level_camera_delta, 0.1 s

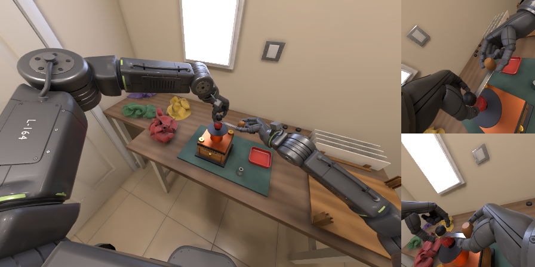R 153 343 393, -84 36 41, 44 0 90, 18, tips 12 18 105, 13 60 105, 5 36 62, -8 34 56, -18 33 50. L 76 338 433, -2 100 -1, -77 -2 -63, 21, tips 12 -16 104, 13 -63 105, 5 -36 59, -8 -34 52, -18 -33 47. Base. Camera 573, 0 70 71, 100 0 0

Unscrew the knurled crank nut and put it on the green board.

R500500500500500500499t500500500i500500500m499500500r500501500l500499500 L500500500500547498493t501494500i500504500m500500503r500501503l501500503 B500500500
